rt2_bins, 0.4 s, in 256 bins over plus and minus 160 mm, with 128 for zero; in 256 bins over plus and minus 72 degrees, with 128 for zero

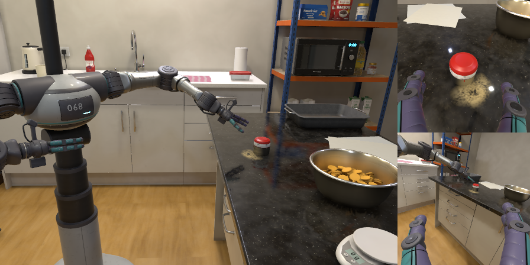R 317 -121 178, 7 100 -7, 97 -5 25, 83, tips 0 -50 96, 8 49 97, -8 49 97. L 425 495 99, 78 37 -50, 43 -90 0, 83, tips 0 50 96, 8 -49 97, -8 -49 97. Camera 1009 -419 458, -63 70 -34, 74 67 2

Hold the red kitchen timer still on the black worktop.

0 128 128 115 128 128 128 0 128 128 128 128 128 128 128 128 128 128 128 115 128 128 128 0 128 128 128 128 128 128 128 128 128
